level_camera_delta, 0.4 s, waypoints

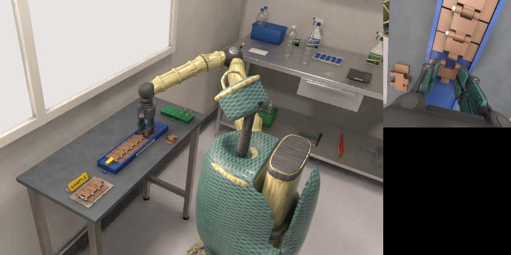R -147 1046 1530, 0 100 0, -88 0 48, 42. Base. Camera 1100, 5 55 83, 100 -9 0

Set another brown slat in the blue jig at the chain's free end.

R495502492500500500491 B500500500
